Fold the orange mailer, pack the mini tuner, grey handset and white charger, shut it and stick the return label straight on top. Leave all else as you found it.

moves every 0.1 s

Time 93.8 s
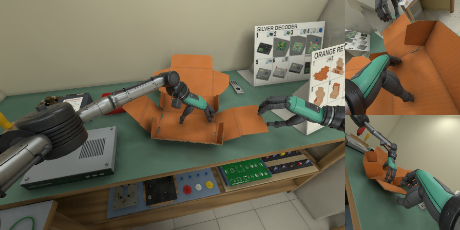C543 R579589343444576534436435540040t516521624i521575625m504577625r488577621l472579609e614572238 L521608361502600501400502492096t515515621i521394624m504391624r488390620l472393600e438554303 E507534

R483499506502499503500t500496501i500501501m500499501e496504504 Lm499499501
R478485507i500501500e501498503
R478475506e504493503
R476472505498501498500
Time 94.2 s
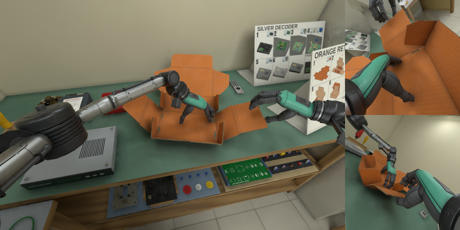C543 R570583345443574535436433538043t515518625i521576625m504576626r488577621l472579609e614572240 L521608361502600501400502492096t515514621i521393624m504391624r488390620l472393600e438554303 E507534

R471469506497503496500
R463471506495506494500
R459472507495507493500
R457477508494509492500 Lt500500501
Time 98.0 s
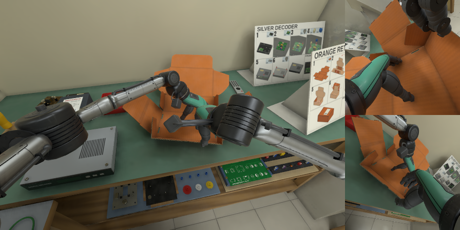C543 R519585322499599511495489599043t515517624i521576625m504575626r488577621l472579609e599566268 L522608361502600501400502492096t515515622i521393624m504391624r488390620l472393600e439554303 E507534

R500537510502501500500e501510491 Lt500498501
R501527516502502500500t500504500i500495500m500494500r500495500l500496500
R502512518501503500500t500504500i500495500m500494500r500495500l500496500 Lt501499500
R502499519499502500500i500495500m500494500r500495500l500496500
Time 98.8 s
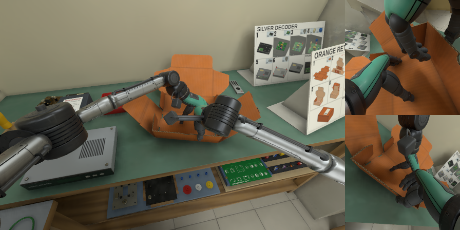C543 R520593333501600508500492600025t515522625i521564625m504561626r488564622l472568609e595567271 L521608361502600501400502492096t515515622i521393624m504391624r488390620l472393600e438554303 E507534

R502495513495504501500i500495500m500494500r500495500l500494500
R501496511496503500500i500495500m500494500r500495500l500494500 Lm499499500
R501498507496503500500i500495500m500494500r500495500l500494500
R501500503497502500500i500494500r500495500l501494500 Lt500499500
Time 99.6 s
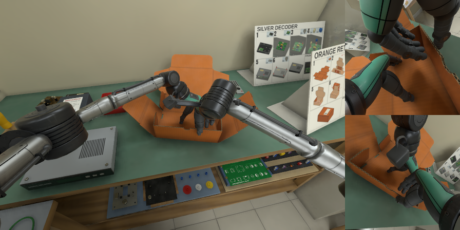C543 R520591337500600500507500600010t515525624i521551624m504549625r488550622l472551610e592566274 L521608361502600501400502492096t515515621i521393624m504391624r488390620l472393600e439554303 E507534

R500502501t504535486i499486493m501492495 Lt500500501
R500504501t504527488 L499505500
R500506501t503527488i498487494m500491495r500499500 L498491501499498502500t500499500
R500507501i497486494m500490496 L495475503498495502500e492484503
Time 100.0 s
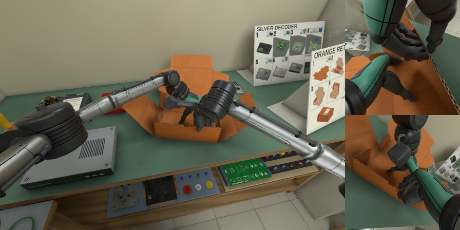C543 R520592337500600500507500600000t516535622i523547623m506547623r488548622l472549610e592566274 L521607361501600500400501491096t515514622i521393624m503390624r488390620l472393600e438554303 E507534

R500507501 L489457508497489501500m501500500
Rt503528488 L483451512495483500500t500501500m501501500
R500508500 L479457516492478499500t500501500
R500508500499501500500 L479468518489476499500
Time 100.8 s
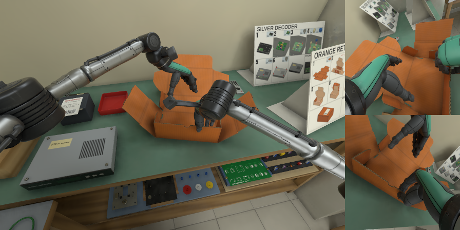C543 R520592337500600500507500600000t515534623i520546623m507546624r488547622l472549610e592566274 L507580372510597477421494439096t515515622i521393624m504391624r488390620l472393600e430541305 E507534

L480485519486474496500
L482489518487474494500
Rt504529487m498491495 L486494517488475492500
L489497516489475490500
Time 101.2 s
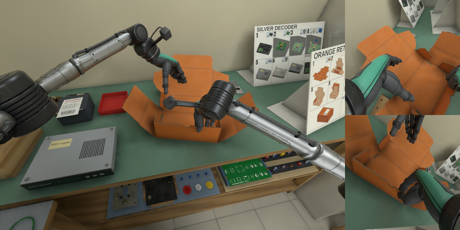C543 R520592337500600500507500600000t515534623i520546623m507546624r488547622l472549610e592566274 L500575378526591468443487419096t515515622i521393624m504391624r488390620l472393600e428538304 E507534

L490499515490475490500
L489499514490474490500
Rm501492496 L490499514490474490500
L490499513491476490500
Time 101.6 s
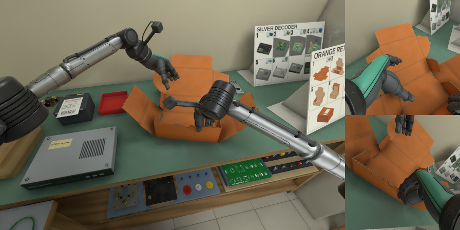C543 R520592337500600500507500600000t515534623i520546623m504546624r488547622l472549610e592566274 L497573384553579470477480405096t515515622i521393624m504391624r488390620l472393600e423540303 E507534

L494499509494485493500e491499497
L498500504497494497500
hold
hold
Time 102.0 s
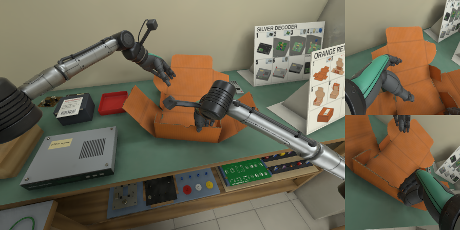C543 R520592337500600500507500600000t514534623i520546623m503546624r488547622l472549610e592566274 L495573386562574474488476404096t515515622i521393624m504391624r488390620l472393600e420540302 E507534

hold
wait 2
L501502502
hold
hold
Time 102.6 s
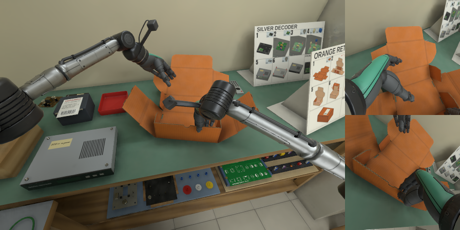C543 R520592337500600500507500600000t514534623i520546623m503546624r488547622l472549610e592566274 L496573386562574474488476404096t515515622i521393624m504391624r488390620l472393600e421540302 E507534

hold
R501508501 L498520495500499500500
R501508502 L496538489500498501500
R501508503 L496541486
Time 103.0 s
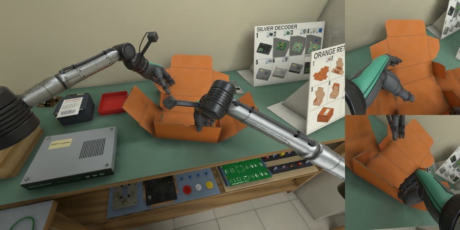C543 R520592338500600500507500600000t514534623i520546623m503546624r488547622l472549610e591566274 L495582383561575475490476403096t515515622i521393624m504391624r488390620l472393600e418543300 E507534

R501508503 L498527488
L499516487
L499508484
L500499480
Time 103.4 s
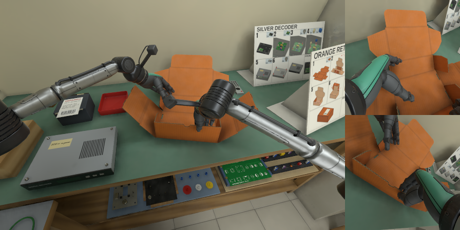C543 R520592338500600500507500600000t514534623i520546623m503546624r488547622l472549610e591566274 L494588377562575475490476403096t515515622i521393624m504391624r488390620l472393600e412547297 E507534

L501493475e480494490
L501493471l499498499e479493489
L500497470r498502501e479495488
L500502472500500499500r498503501e480498487
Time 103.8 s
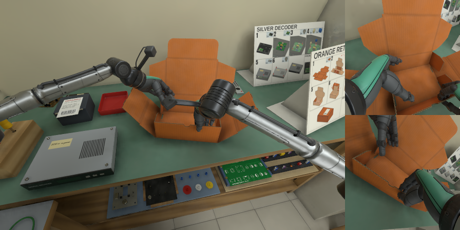C543 R520592338500600500507500600000t514534623i520546623m503546624r488547622l472549610e591566274 L494585365561575476490477403096t515515622i521393624m504391624r489389620l471391599e404544293 E507534

L499506475502500499500
L499508477505500499500r497503501
Rt504528488m502492495 L498510480507500499500l501501500
L499511483509500499500r497502501
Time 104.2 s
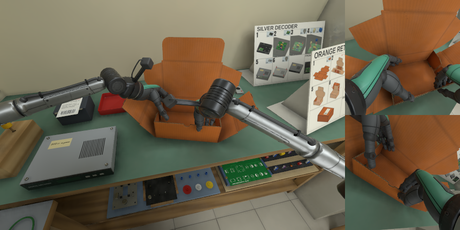C543 R520592338500600500507500600000t515534623i520546623m505546624r488547622l472549610e591566274 L494587356562576483490486401096t515515622i521393624m504391624r488391620l470391599e397544287 E507534

L499511487512500498500l502502501
Rm499491494 L500512490514500498500
L500513492516500498500l502501500
L500513495516500498500l502501500
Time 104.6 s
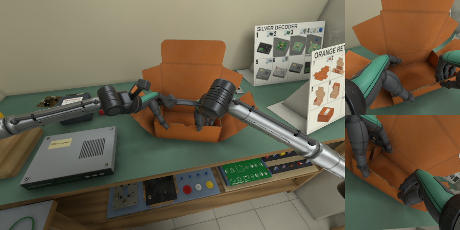C543 R520592338500600500507500600000t514534623i520546623m504546624r488547622l472549610e591566274 L493591353564577499489508401096t515515622i521393624m504391624r488390620l471393600e392547281 E507534

Rm501492496 L500513496515500497500
L500509497509500498500l502499499
Ll502498498
Lr497503501l502498497
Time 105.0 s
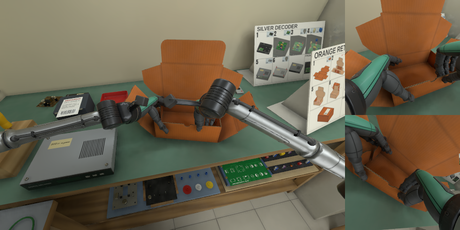C543 R520592338500600500507500600000t514534623i520546623m504546624r488547622l472549610e591566274 L493593352565576508489520403096t515515622i521393624m504391624r488389620l471392600e390551277 E507534

L501503501l502497497
Ll502497497
R501507501t502515496i500493497m501496498 L501504501l502497496
R501506501t500499500i500499500m500499500 L500505501r497504501l502496496
Ri500501500m500501500r500501500l500501500 Ll502495495
Rt500499500i500502500m500502500r500502500l500502500 Ll502495495
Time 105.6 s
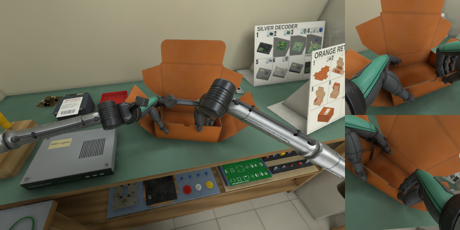C543 R520592338500600500507500600000t514531623i520546623m504546625r488547622l472549610e591566274 L494593352565576508489520403096t515515622i521393624m504391624r488389619l471390599e390552277 E507534

Rt500500499i500503500m500503500r500503500l500503500 L500504502l501495495
Rt500499499i500503500m500503500r500504500l500504500 Lr496505502l501495495
Rt500493500i500513501m500512500r500514501l500510500 Ll501495495
Rt501486501i500517501m500517500r500517501l500520500 Lr496505503
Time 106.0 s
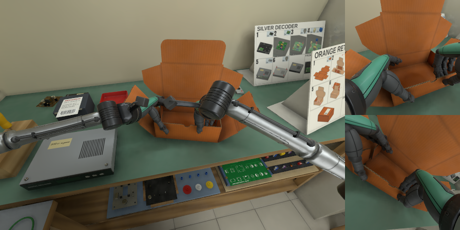C543 R520593338500600500508500600008t514528623i520552623m504551624r487553622l472555610e591567274 L494593352565576508489520403096t515516621i521393624m504391624r488390619l471388597e390552277 E507534

R500494500t501482501i500521502m500520501r500519500l500522500
R501481499t500482501i501523501m500519501r500517499l500520500e502490504 Lt500498501l500497496
R505467499502496500500t500483501i501522501m500518501r500519499l499520499
R513458499506491500500t500488500i500517500m500518500r500514500l501513499 Lt500497501r497505502l500497497
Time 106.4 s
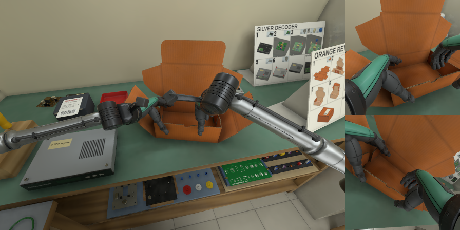C543 R521586338500600501506499600057t515506624i521580625m504576626r487577622l472582610e592564275 L494594352565576508489521403096t515517621i521393624m504391624r487390621l471387596e390552277 E507534

R525459502511485501500t500494500m500514500r500513500
R537466506516480502500t501500500i500504500m500508500 Lr497505501l500498497
R546479510519478504500t500503500l500501500 Lt500497501
R552490513521478505500 L500504501l500498498
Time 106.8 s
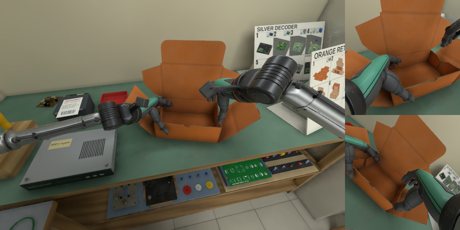C543 R531573340497598517485482597073t515501624i521589625m504589626r487589622l473589609e609559262 L494594352565576508489521403096t515515622i521393624m504391624r487391621l471387596e390552277 E507534

R550495517518482505500l500501500
R543496524513488503500l500502499e523485467 Lt499498500
R531497530507493502500 Ll500499498
R520498533 Lr498503501
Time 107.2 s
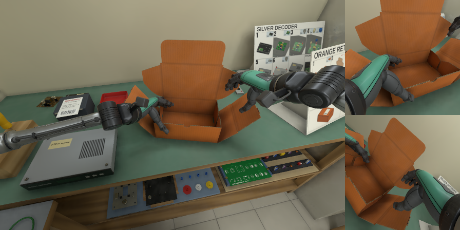C543 R550570350485592537465460585071t515504624i521590626m504590626r487590622l473589609e619554248 L494594352565576508489520403096t515514621i521393624m504391624r487392620l470387596e390552277 E507534

R511499533l499503499
R505501532 Lr498502501
R508498515500495500500 Ll501499498
R515489486500485500500 Lt499500500
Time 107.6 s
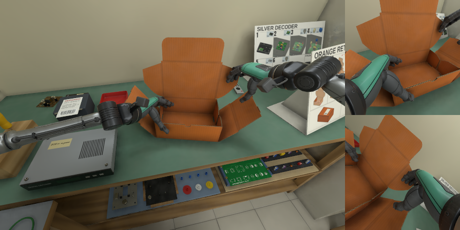C543 R554570361484592536462460584071t515504624i521590626m504590626r488590622l473590609e616555254 L494594352565576508489520403096t515514622i521393624m504391624r487391620l471387596e390552277 E507534

R526484468500477500500e519486470 Ll501499499
R535488468501472501500e513495473 Lt499501500r497502501
R542496475500469501500 Ll500500499
R548499480500467502500 Lr497501500
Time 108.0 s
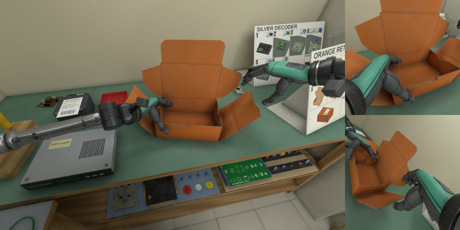C543 R567566349472592529435460565071t515504624i521590626m504590626r488590622l473590609e621552244 L494594352565576508489520403096t515516621i521393624m504391624r487391621l471387596e390552277 E507534

R548504482500465502500
R545514485500464501500
R534518489500469501500 Lt499498501l501500499
R518513494499481500500
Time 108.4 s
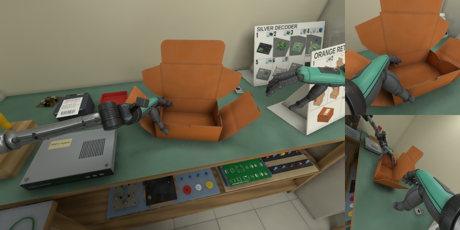C543 R584570343460590514414457529071t515504624i521590626m504590626r488590622l473590609e617554252 L494594352565576508489520403096t515516621i521393624m504391624r487391620l470387596e390552277 E507534

Lr498500501
Lt499497501
hold
R500501500500500500500 Lt499497501
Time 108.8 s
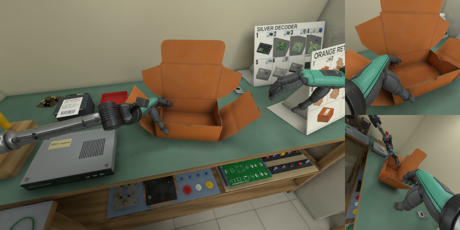C543 R586571342459591511412458524071t515504624i521590626m504590626r488590622l473590609e616554255 L494594352565576508489520403096t515516621i521393624m504391624r487390621l471388596e390552277 E507534

Lt499497501
R499509501501500503500 Lr498501500
R497529503503498510500 L500502502t498497501l501500499
R493547505504497516500 L500501502t498497500
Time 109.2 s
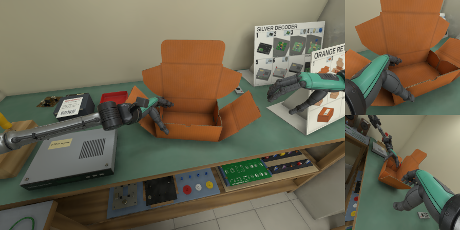C543 R585575343454588512415453522071t515504624i521590626m504590626r488590622l473590609e615557255 L494594352565576508489520403096t515515622i521393624m504391624r488390620l471388596e390552277 E507534

R489549505504498517500 L500500503t498498500
R488537504503500512500 Lt499499500
R492519502502500506500e495508501 L499500502
L499500501
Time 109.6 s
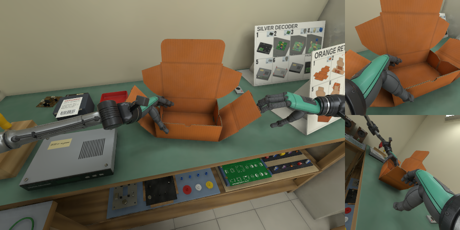C543 R580590344439578515425437519071t515504624i521590626m504590626r488590622l473590609e609565256 L494593352565576508489520403096t514515621i521393624m504391624r488391621l471388597e390552277 E507534

R500499500500500500500 Lt500499500
Lt500499500r497500499l500500499
R499500500
R489496501501500504500
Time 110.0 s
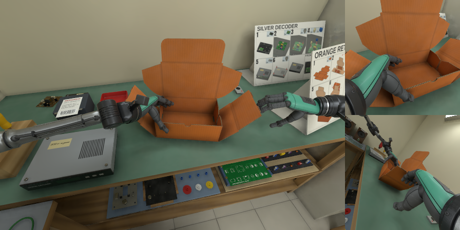C543 R580590344439578515425437519071t515504624i521590626m504590626r488590622l473590609e610565256 L494593352565576508489520403096t514514621i521393624m504391624r487392620l470388597e390551277 E507534

R476491502502500508500 L500500501r498499500l501499499
R467487503502500509500
R464484504502500508500 Lt500500501r499498500
R462485504502500507500
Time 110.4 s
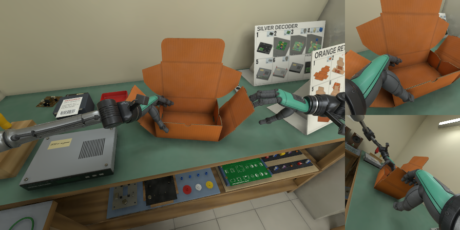C543 R568585345431570517432429517071t515504624i521590626m504590626r487590622l473590609e608569255 L494593352565576508489520403096t515516621i521393624m504391624r487391620l470388597e390551277 E507534

R460487504501500506500 Lt500498501
R459492504e493507501 L500502500l502499499
R458497505501500502500e492506503 L500504500
R460505505501500500500 L500505499t500499500
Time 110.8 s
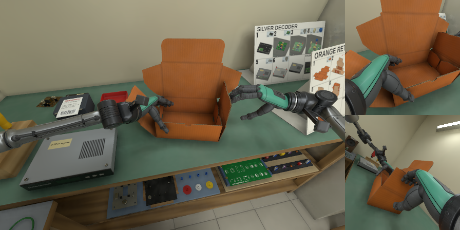C543 R552581347427566518436425516071t515504624i521589626m504590626r487590622l473590609e605572256 L493593352565576508489520403096t515515622i521393624m504391624r488390620l471387596e390552277 E507534

R461512505499500497500 L500506499l501500499
R465514505497500491500 L500506500l501501500
R469512505496500485500 Lt500500499
R480507504497500487500
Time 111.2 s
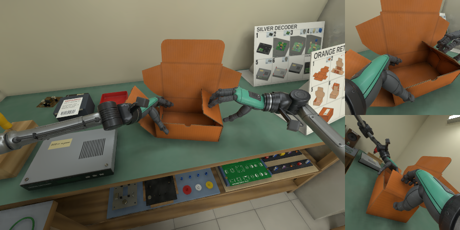C543 R538586348435574515428433518071t515504624i521589626m504590625r487590622l473590609e602573259 L493594352565576509489520403096t516515621i521393624m504391624r489389620l471388596e390552277 E507534

R491503502 Lt499501500r497501501
R499501501500501499500 Lr496501501
L501504500498500499500t498501500l500501500
Ll499500500
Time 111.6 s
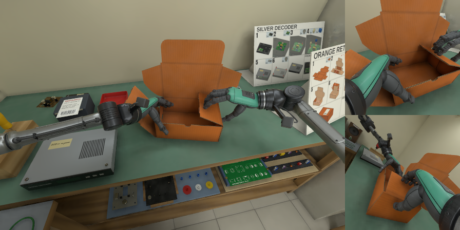C543 R536587349439578515425437519072t515503624i521589626m504590625r488590622l473590609e602572260 L493594352565576509489521403096t515518621i521393624m504391624r489390620l471388597e390552277 E507534

Lr496502500
Rt500502501l499500500 Lt499499500
R500503501499500496500t500501500i500496500m500495500r500495500l500496500 Lr495502500l500500499
R501505501497499491500l500496500 Lt499499500l500500499
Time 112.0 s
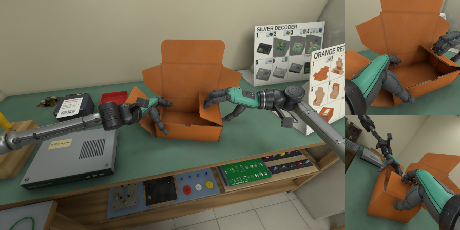C543 R536587349440579515424438519071t515503625i521589626m504590626r488589622l473588610e602572260 L493594352565576509489521403096t515517620i521393624m504391624r488391620l470388597e390552277 E507534

R501506501496499487500t500499500i500496500
R501507502496500485500i500496500m500495500r500495500l499502499
R500508502497500486500i500496500m500495500r500495500l499503498 Lt499499501r496500501l501500499
R499509501497500487500i500496500m500495500r500495500l499505498e503488508
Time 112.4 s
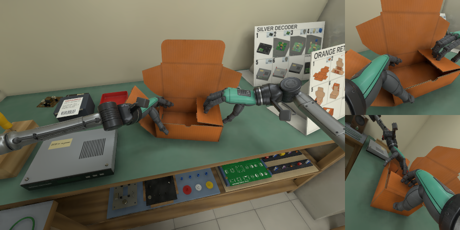C543 R537589349454588511414453521068t515502625i521585626m504587626r488583622l474583611e603567263 L494594352565576509489521403096t515517620i521393624m504391624r487391620l470388597e390552277 E507534

R499511501497500488500i500496500m500495500r500495500l499508498 L500504501
R500513501497500489500i500495500m500495500r500495500 L500502500
R501514501496499491500t501508500i500497499m500498499r500499500 L500500500l501499499
R502514501494498494500r500499500 L501498500
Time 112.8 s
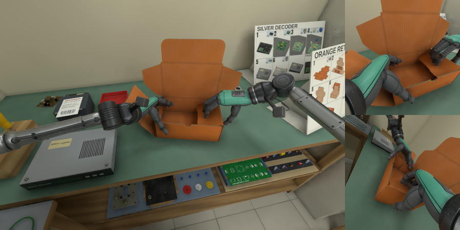C543 R537594348469595507408469522062t515504625i521580625m504582625r488578622l472590609e603564266 L493593352565576509489520403096t514518621i521393624m504391624r487390620l470388597e390552277 E507534

R503513501492497497500 Lt500498500
R503512500492497498500t500506500i500496500m500496500 Lr497502500
R503510500493497499500t500505500i500495500r500499500 Lr498502500
R503509500493497500500t500505500i500495500m500495500 L500500500l502499498
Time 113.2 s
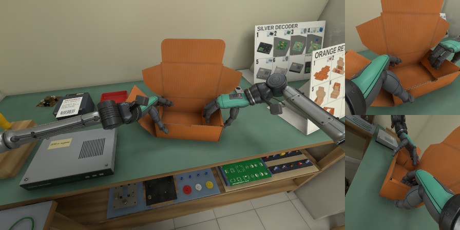C543 R538599348473596496406474521050t516513625i521576625m504580625r488579622l472590609e600563269 L494593352565576508489520402096t514516621i521393624m504391624r486391620l469388597e390552277 E507534

R503507501493497500500t500505499i500495500m500496500 Lr499501500l503499498
R502507501493497500500t500506499i500494500m500495500 Lt500501500r499500500
R502505501493497499500t500507499i500494500m500495500
R502503500493497498500t500507499i500493499m500495499r500498500 Lt500500501
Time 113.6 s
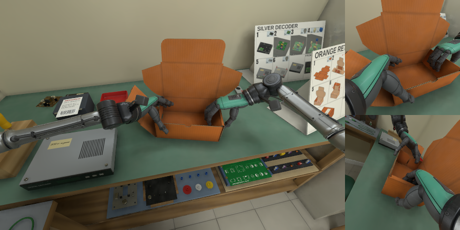C543 R539602348473595485405476519039t516519624i521572625m504575625r488578622l472590609e595562273 L493593352565575508489519402096t515517621i521393624m504391624r487391620l470388597e390552277 E507534

R501501500494497496500t500508499i500493499m500495499 Lt500499500
R501501500496499494500t500508499i500492499m500495500 Ll503499498
R501501500498500493500t500508499i500492499m500495500r500498500 Lt500497501
R502501500499500492500t500507499i500492499m500495500l500499500 Lr499499500
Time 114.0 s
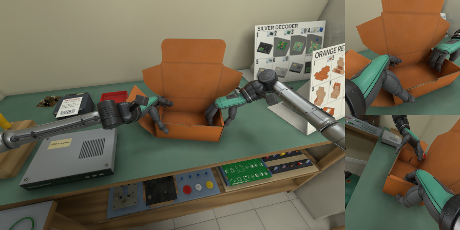C543 R540602348480596479403484519023t516529623i521565624m504569624r488576622l472590609e593560276 L494593352565575508489519402096t516517620i521393624m504391624r487391620l470388597e390552277 E507534

R501501500499500492500t500507499i500492499m500495500r500498500
R501501499498500492500t500508498i500492498m500495499r500497499
R500501499498500492500t501508498i499492498m500495499l500498500 Lt499498500
R499501500498500491500t501509497i499492498m500495499r500498500
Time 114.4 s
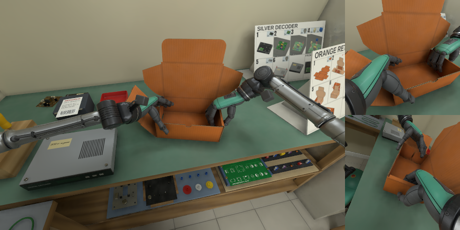C543 R541603347491597477402496519013t516534622i521560624m504563624r488573621l473589609e592558278 L494593352565575508489519402096t516518621i521393624m504391624r488390620l471388597e390552277 E507534

R499501500499500491500t501510497i499491498m500495499r500498500l500498501 Ll502498498
R499501500499500492500t501511497i500491498l500498500
R500501500499500494500t501513496i500491498m500496500r500498500l500499500
Rt502515495i500490497m500496499r500498500 Lt498499501r498500500
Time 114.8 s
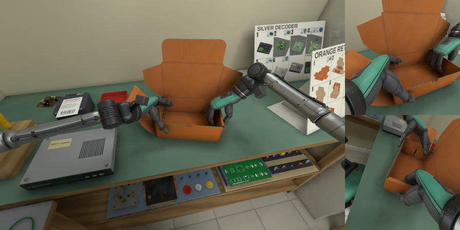C543 R541603348502597475402507519008t516535622i521557624m504560624r488571621l473586609e590556280 L494593352565575508489519402096t515516620i521393624m504391624r488390620l471388597e390552277 E507534

R500501500t502516494i500490497m500495499r500498500l500499500 Ll501498498
Rt502516494i499490497m500495499r500498500
Rt502518493i499489496r500497500 Lr497500501
Rt502520492i499488496m501494499l500499500
Rt502521491i499487495m501494498r500497500
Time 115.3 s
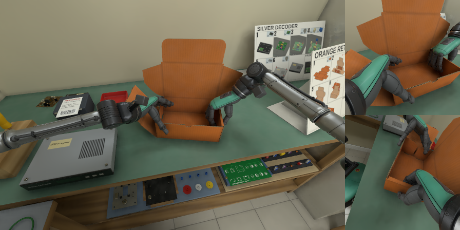C543 R541603348502597475402507519005t516537622i521555624m504558625r488567621l473584609e590556280 L494593352565575508489519402096t514518621i521393624m504391624r487389620l471388597e390552277 E507534

Rt502523490i499486494m500493497r500497500 L500499500r498502500
Rt503524489i499485494m500492497l500499500
Rt503525489i500484494r500497499
Rt503526488r500497499 L499500500t500498500
Rt504528487i500483493m501491497l500499500
Rt504529486i498482492m500490496r500498500 Lt500499500
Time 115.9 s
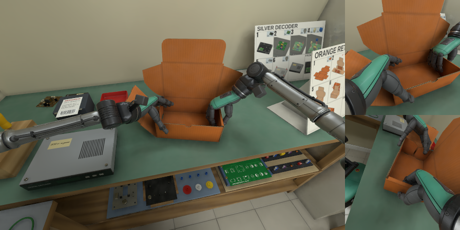C543 R541603348502597475402507519004t516537623i522555625m504557625r488562620l473583609e590556280 L493593352565575508489519402096t514516621i521393624m504391624r487391620l471388597e390551277 E507534

Rt504530485i497481492l500499500
R500502499500500504500t502527488i494484493m500491496 Ll502499498
R503504498500499514500t501522491i492487494m501493497 Lt500501500
R504507499501499520500t502518493i495489495m501494498e504511492
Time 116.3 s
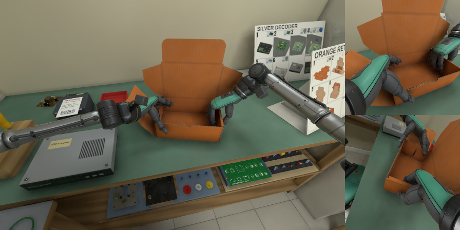C543 R541603348495597475402500518004t515537623i522555625m504557625r488561620l473582609e591557279 L493593352565575508489519402096t515517621i521393624m504391624r487391620l471388597e390551277 E507534

R504511500501500516500t503515495i499489496m501495498 Lt500499500r499500500l501498498
R502514500500500509500t503513496i498489496
R500517500t501511497i498489496r500501501
R500520500t500510497i498490496m500495498
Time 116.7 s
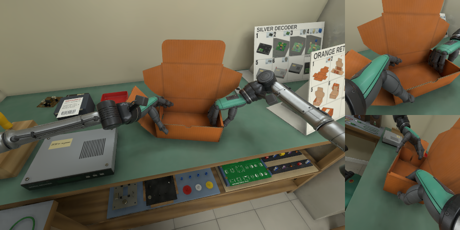C543 R541604348480595477403484517004t517536623i522555626m505556625r488561621l473582609e591560278 L493593352565575508489519402096t515516621i521393624m504391624r487390620l471388597e390552277 E507534

R501522499
R502522499t500511496i499492497r500499500
R502521499m500497499
L501501502
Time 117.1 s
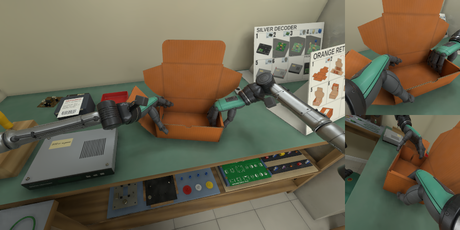C542 R541606349480596479403484516005t517535623i521554625m504555625r488561621l472582609e591560279 L493593352565575508489519402096t515516621i521393624m504391624r487390620l471388597e390552278 E507534

Rt499511497i500493497r500499500 Lt500499501r499501500
R502519498495502501500 Ll500498498
hold
Rr500499500
